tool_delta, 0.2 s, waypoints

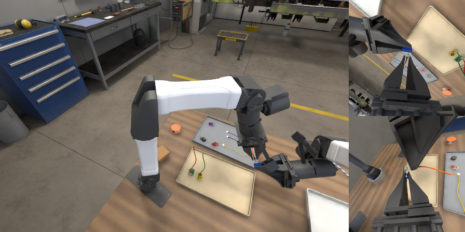R 270 479 263, -93 37 6, 10 10 99, 7. L 256 458 283, 36 93 3, -93 36 7, 11. Camera 649, 0 70 72, 100 0 0

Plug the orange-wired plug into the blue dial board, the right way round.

R499501501500501501493 L500500500499499500490
